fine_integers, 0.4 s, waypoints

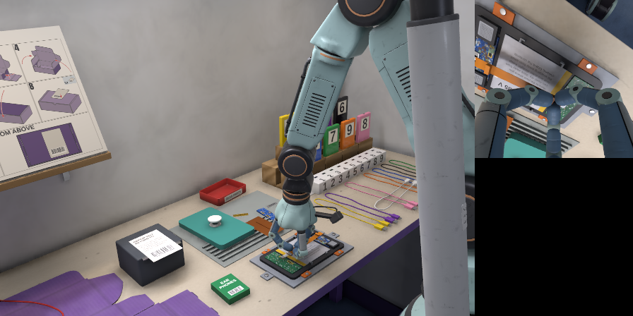R 314 30 837, 9 -7 -99, 3 100 -7, 6, tips 0 -10 131, 10 5 132, -10 6 133. Base. Camera -254 700 1426, 69 -62 -37, -68 -73 -5
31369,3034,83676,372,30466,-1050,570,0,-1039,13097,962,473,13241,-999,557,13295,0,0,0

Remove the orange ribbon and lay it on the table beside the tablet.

31620,2217,84736,767,30468,-1070,290,0,-1031,13179,760,475,13144,-800,458,13104,1,-1,0
